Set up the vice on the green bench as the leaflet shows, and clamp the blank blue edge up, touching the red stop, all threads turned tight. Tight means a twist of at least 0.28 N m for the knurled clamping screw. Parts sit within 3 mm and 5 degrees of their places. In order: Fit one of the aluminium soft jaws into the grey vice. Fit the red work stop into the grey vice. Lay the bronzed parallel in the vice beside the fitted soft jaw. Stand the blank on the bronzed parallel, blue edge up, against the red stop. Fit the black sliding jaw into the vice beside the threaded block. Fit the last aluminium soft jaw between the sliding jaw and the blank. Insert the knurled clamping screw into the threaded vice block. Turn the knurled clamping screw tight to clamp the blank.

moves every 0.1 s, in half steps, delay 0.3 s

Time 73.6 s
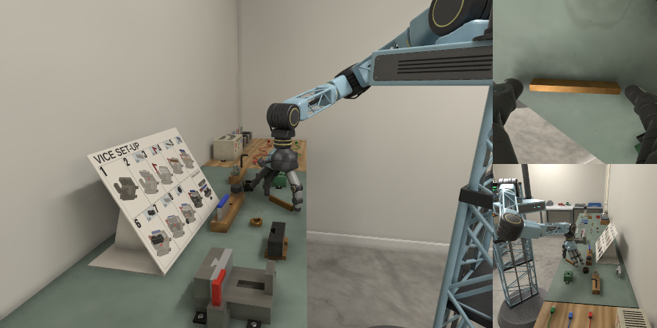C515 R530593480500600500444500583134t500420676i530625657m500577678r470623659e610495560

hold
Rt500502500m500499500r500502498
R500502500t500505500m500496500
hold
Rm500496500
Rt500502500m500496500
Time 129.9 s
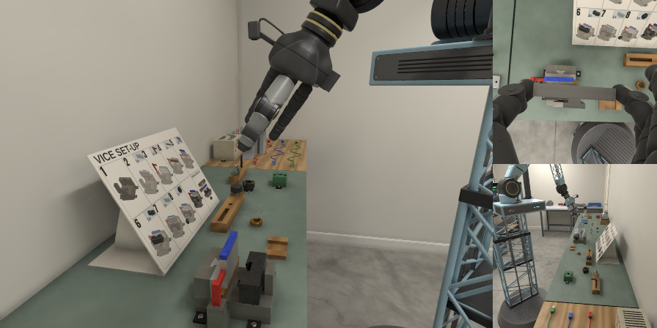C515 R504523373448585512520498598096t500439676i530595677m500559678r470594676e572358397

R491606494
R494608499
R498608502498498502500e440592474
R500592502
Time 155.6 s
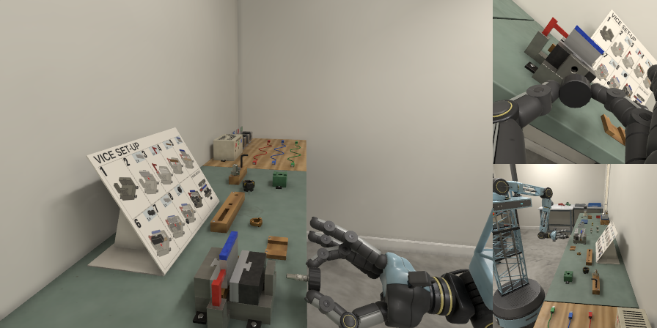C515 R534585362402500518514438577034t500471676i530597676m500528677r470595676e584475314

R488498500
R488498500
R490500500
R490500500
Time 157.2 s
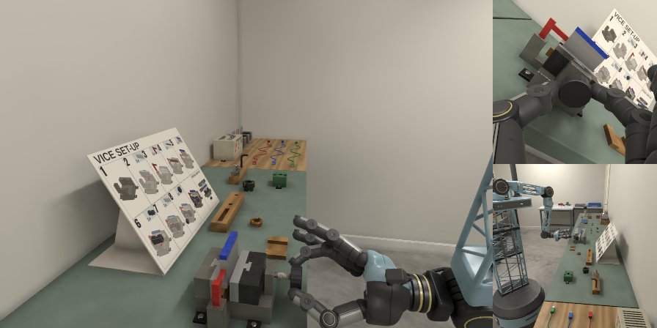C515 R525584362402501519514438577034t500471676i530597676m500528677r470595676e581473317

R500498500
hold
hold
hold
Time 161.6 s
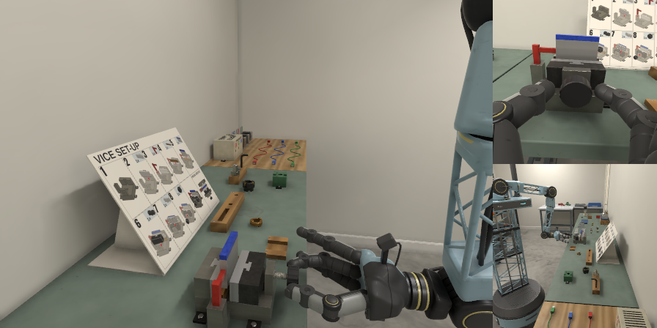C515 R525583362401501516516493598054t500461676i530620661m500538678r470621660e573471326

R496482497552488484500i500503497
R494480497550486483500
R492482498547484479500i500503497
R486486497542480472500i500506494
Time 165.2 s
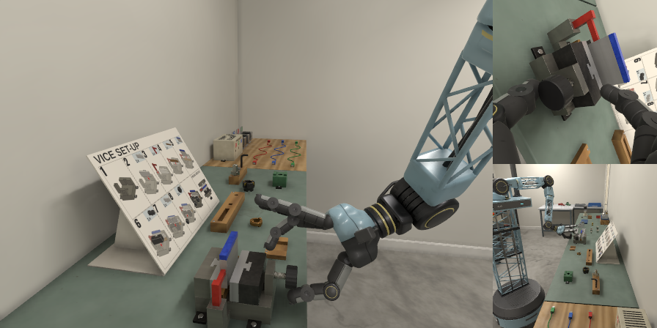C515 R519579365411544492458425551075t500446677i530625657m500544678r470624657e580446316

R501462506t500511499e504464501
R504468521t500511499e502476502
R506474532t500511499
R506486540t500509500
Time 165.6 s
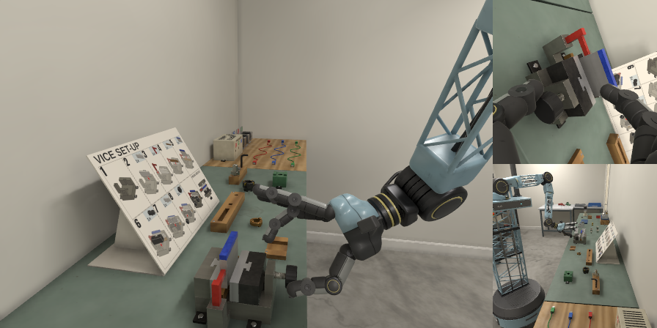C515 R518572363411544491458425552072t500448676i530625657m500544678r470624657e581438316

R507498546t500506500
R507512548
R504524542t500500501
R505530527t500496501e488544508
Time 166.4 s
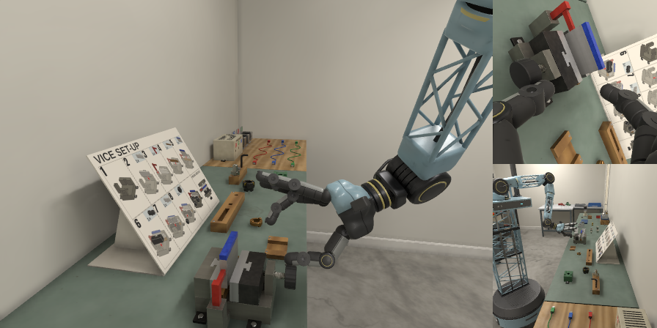C515 R521573376411544492458425552060t500461675i530625657m500544678r470624657e575444322

R496526469t500491500
R494516460t500492500
R491502453t500493500
R492486456
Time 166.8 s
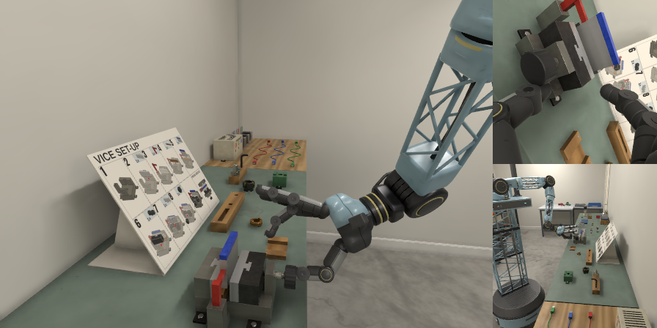C515 R520580374411544492458425551065t500455676i530625657m500544678r470624657e576450321

R493476462t500502500
R495470473t500505500e515460485
R495466483t500507500e512460490
R497474493t500509500e507472495
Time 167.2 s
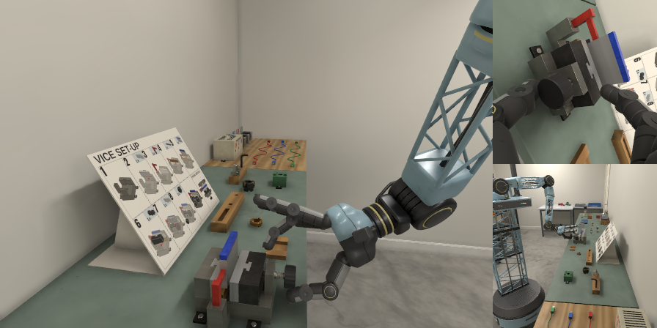C515 R519579365411544492458425551075t500446676i530625657m500544678r470624657e578446318

Rt500510500
Rt500510500
Rt500511500
Rt500511499
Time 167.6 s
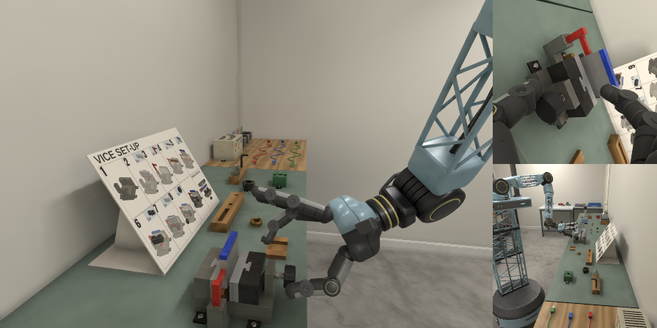C515 R518574363411544491458425552072t500448676i530625657m500544678r470624657e580440316

Rt500511499
hold
Rt500510499
hold
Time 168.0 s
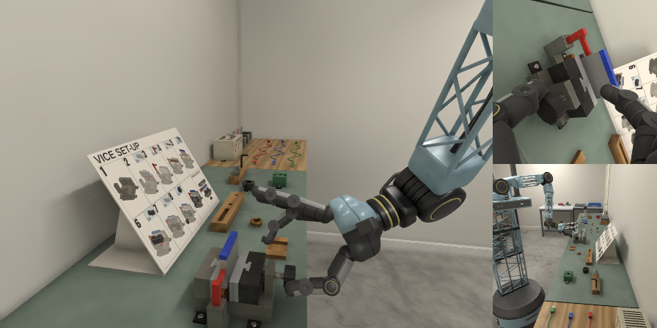C515 R518574362411544491458426552068t500452676i530625657m500544678r470624657e580440316

hold
R498500508
hold
R498496510
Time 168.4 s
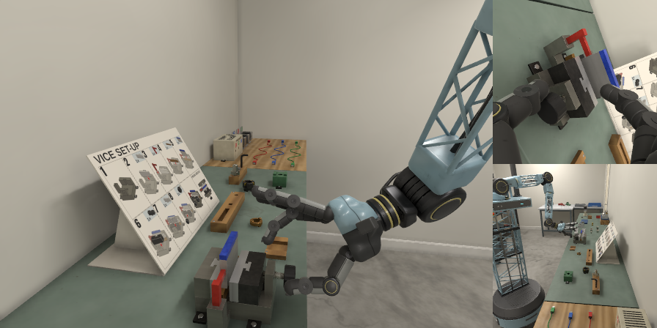C515 R518574362411544491458426552066t500454676i530625657m500544678r470624657e580440316

R500484512
R500472518
R505472527
R508480534502500500500t500504499
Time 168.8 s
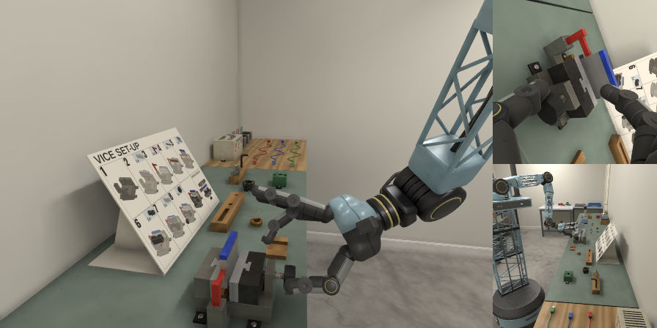C515 R518573362411544491458426552065t500455676i530625657m500544678r470624657e580439316

R507490538
R508500544t500499500e487514512
R506512542t500497500e488528510
R506520534t500495501
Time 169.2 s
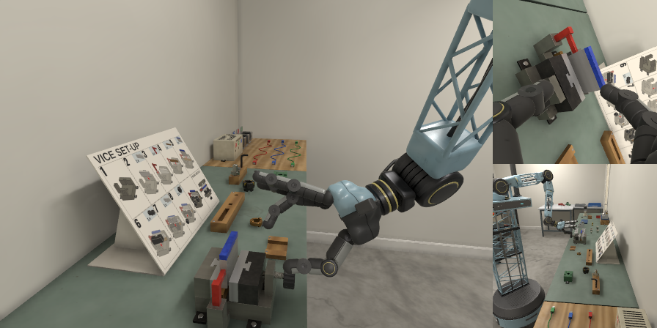C515 R519568369411544492459426553059t500462675i530625657m500544678r470624657e579435319

R505528525t500494501
R505534517t500493501
R501538504t500491501
R500538492t500490501e501534494
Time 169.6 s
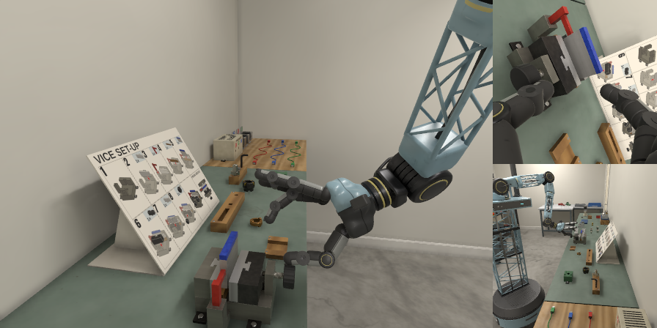C515 R520572376411544492459425552060t500461675i530625657m500544678r470624657e575441322

R498532479t500490501
R496524469t500490501
R493514462t500491501
R493504454
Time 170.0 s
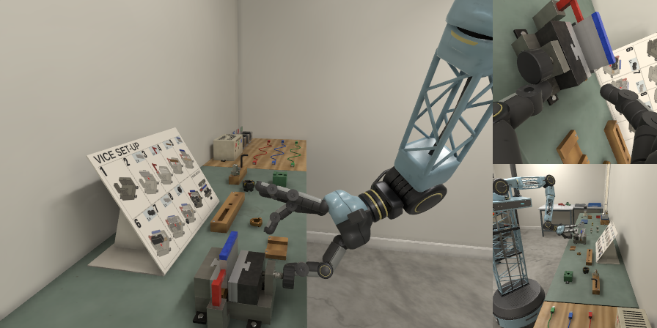C515 R520579376411544492458425551064t500457675i530625657m500544678r470624657e575449322

R493490452
R493480462t500502500e516468483
R493472474t500505500e515466485
R495466483t500507500
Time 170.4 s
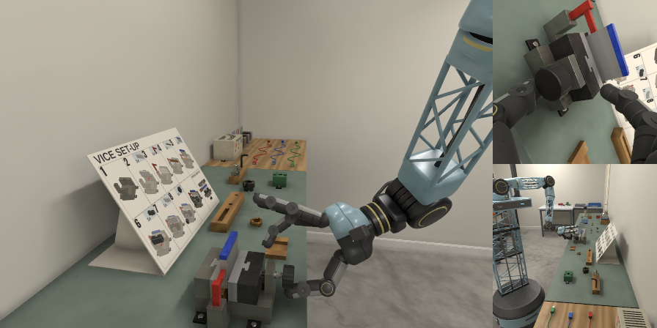C515 R518581368411544492458425551075t500446676i530625657m500544678r470624657e577448319

R499464494t500509499
R501464506t500510499
R502468519t500510499
R504474529t500511499
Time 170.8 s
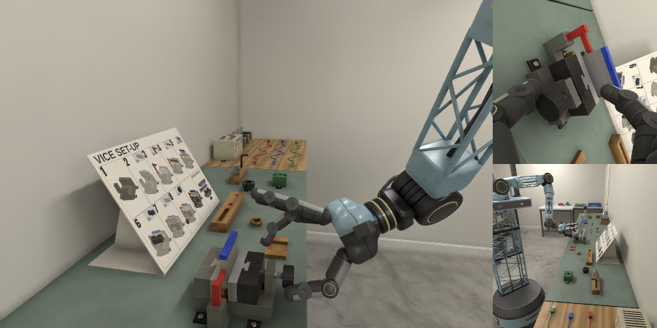C515 R517573363411544492459425552073t500448676i530625657m500544678r470624657e580440317

R507484538
R508494544t500508499e490508510
R507508546
R504520542t500501500
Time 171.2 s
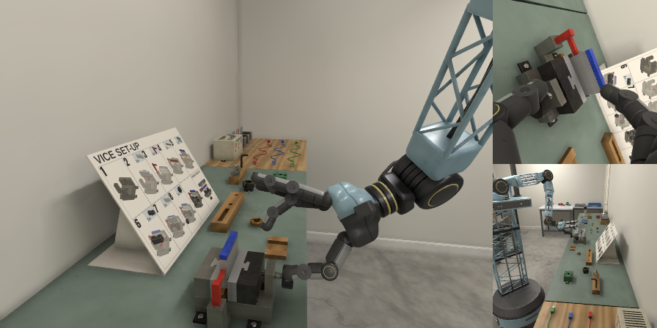C515 R518568368411544491459426553063t500458675i530625657m500544678r470624657e578435319

R504528531t500497501
R506530522t500495501
R504534509t500493501e496542501
R500538498t500491501
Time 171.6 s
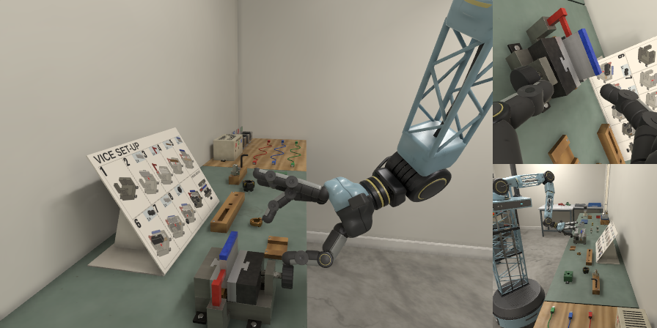C515 R519572376411544492459425552059t500461675i530625657m500544678r470624657e575440323

R499534485t500491501
R497528475t500491501
R494520466t500491501
R494510460t500492501
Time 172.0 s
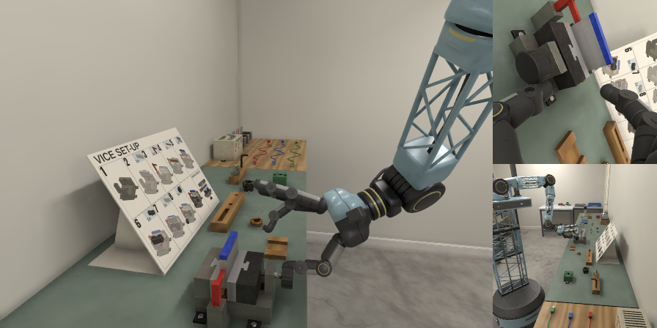C515 R519579376411544492458425551063t500457675i530625657m500544678r470624657e574448323

R496502469
R499496484t500499500
R498496498t500502500
R500498500t500504499
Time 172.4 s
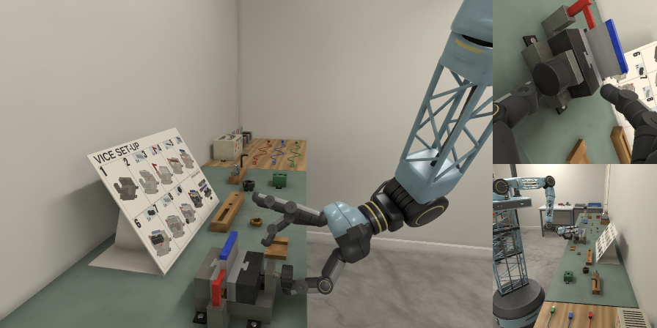C515 R518581370411544492458425551073t500448677i530625657m500544678r470624657e576449321

R500498500t500506499
Rt500507499
Rt500508499
Rt500509499
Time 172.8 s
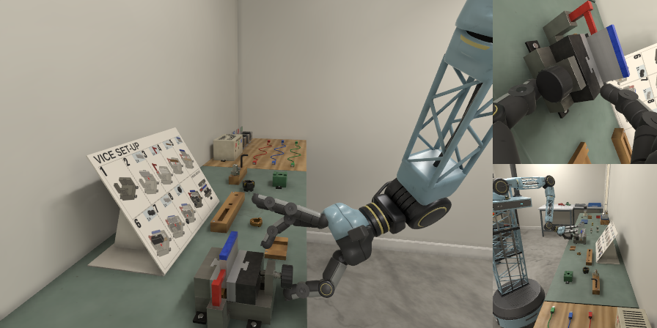C515 R518581370411544492458425551073t500448676i530625657m500544678r470624657e576448321

Rt500510499
Rt500511499
Rt500512499
Rt500513499
R500496498t500513499
R499494494t500514499e505496495
R498492491t500514499e505490493
R496492489t500514498e505492495
R496490489t500514498
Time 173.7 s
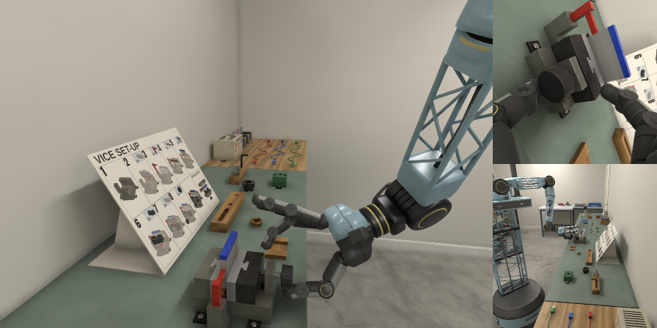C515 R518582369411544492458425551070t500451676i530625657m500544678r470624657e576449320

R498488491t500515498
R496486491
R497486493t500515498
R497484495
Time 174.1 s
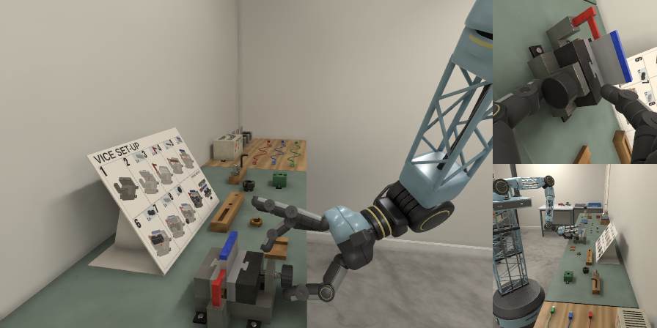C515 R518581367411544492458425551068t500452676i530625657m500544678r470624657e577448319

R496484497t500515498
R498484498
R498484500t500515498
R500484502t500515498
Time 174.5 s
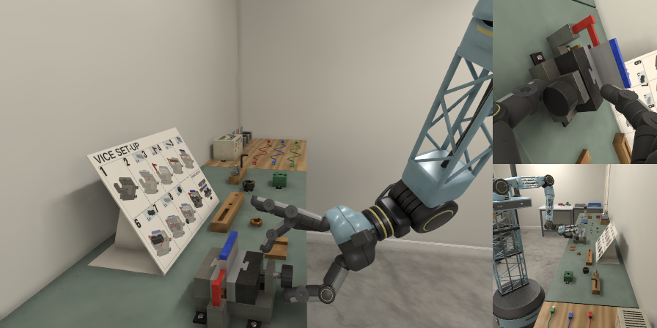C515 R517580364410544492459425551068t500453676i530625657m500544678r470624657e578446318

R499484504
R499486506
R498486508t500511498
R500486510
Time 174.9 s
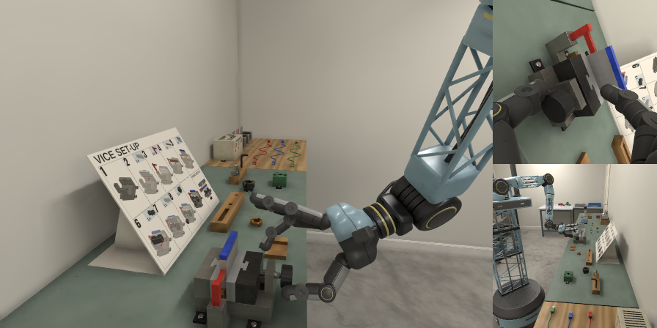C515 R517577362410544492459425552064t500457676i530625657m500544678r470624657e579442318

R500486510t500508498
R500488510t500506499
R502488513t500505499e505494495
R502488513t500503499e505494495
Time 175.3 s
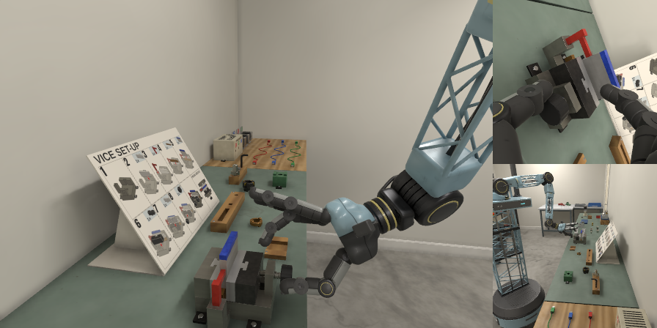C515 R517575362410544491459426553061t500460675i530625657m500544678r470624657e579439318

R504488513t500502499e502492498
R504490513t500501500e500492502
R504492513t500499500
R506494513t500497501
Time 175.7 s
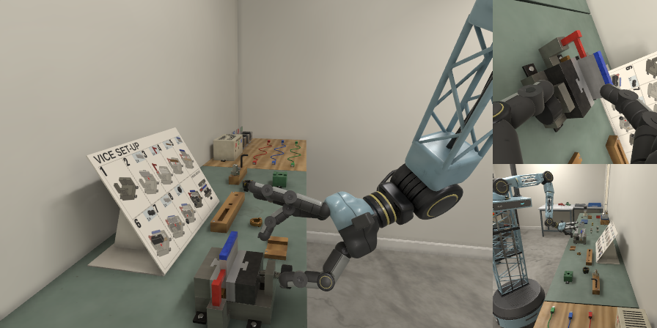C515 R516572363410544492459425552060t500461675i530625657m500544678r470624657e579437318

R506494513t500496501
R504494513t500496501
R504494513t500496500
R504498511t500496500
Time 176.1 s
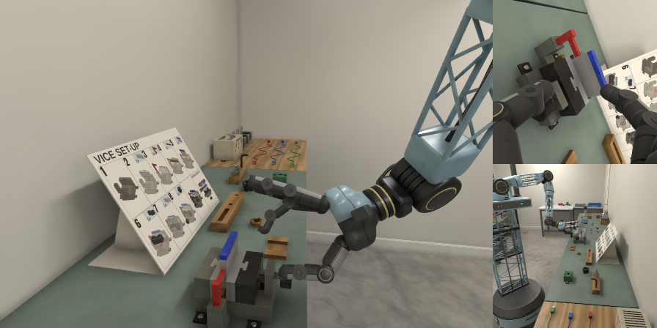C515 R516570365410544492459425552061t500460675i530625657m500544678r470624657e579436318

R505500507
Rt500497500
hold
R507502504t500497500
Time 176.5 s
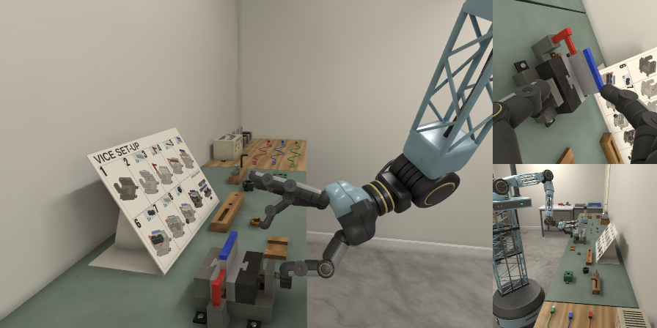C515 R516569366410543492459425553065t500455676i530625657m500544678r470624657e579435319

R518494500
R532486492502500500500
R537502487496506509500t500497500
R535530487488514522500t500500501e503574482
R527552489482520531500t500501500e498612487
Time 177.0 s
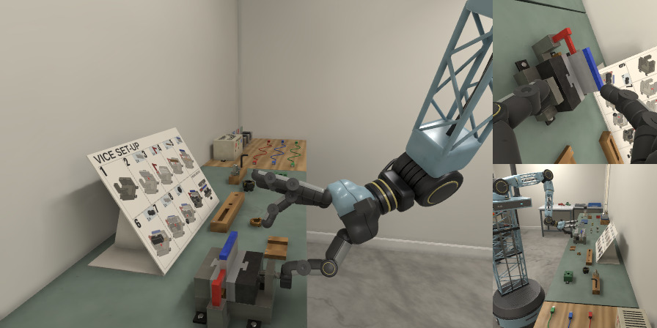C515 R520567365410543492459425552067t500454676i530625657m500544678r470624657e580434318

R518558489479522535500
R511556494477524536500
R502552498477526534500t500501500m500499501e493604517
R489544502480526531500t500505500m500496500
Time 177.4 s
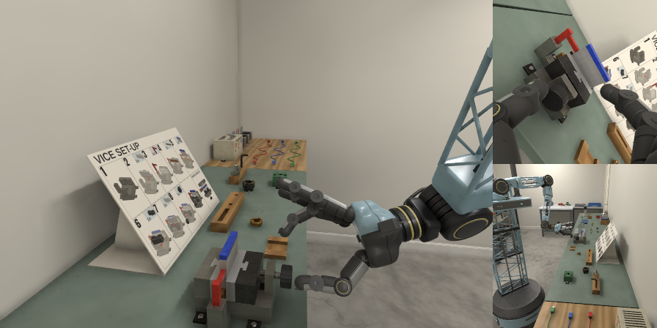C515 R525575363403524500481426565067t500454676i530625657m500544678r470624657e580453316

R483532503483522525500m500495500
R487516506491514517500t500505500m500495500
R495506503t500501500m500500501
Rt500504499i500498502m500495499r500499501
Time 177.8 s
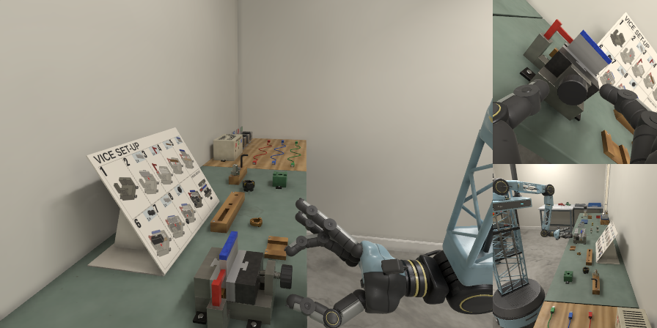C515 R523584363402502518513437577060t500457676i530625657m500540678r470624657e578471320

Rt500501500i500499500m500499500r500501500
Rt500504500m500496500
Rt500504500m500496500
R498500500t500504500i500503497
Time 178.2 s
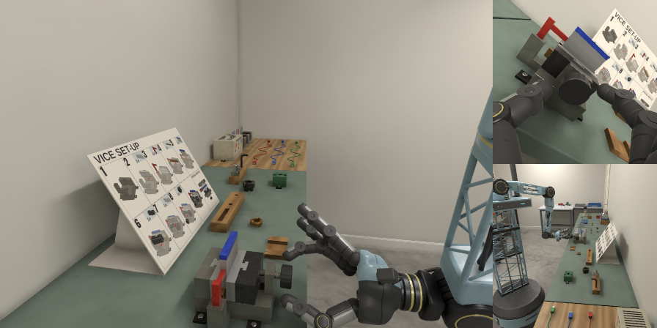C515 R523585363402500519514438577054t500460675i530624657m500537678r470624657e577473321

Rt500505500m500495500
Rm500496500
Rt500504500m500496500
Rt500504500m500496500
